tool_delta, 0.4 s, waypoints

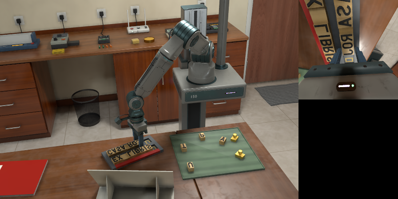R -97 898 1205, 0 100 0, -48 0 88, 44. Base. Camera 928, -3 49 87, 100 5 0

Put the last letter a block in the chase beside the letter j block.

R490495476500500497500
